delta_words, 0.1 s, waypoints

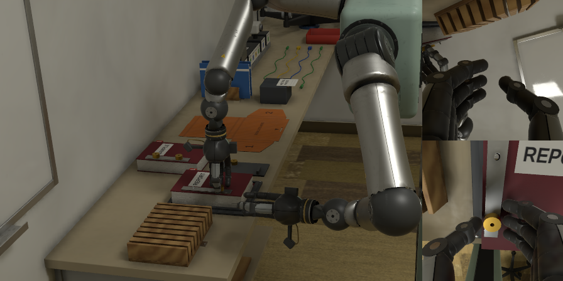R -32 879 1822, 0 100 -1, 14 1 99, 27, tips 0 -23 145, 23 22 146, 0 21 146, -23 21 147. L 39 817 1568, -89 7 44, -43 -37 -82, 15, tips 0 18 144, 23 -15 146, 0 -15 146, -23 -15 146. Base. Camera 956, -2 38 93, 100 6 0

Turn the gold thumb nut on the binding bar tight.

R right 0 ccw 41 close 7t500505500i500496500m500496500r500495500 L right 1 close 1t500500500i500499500m500500500r500500500 B500500500
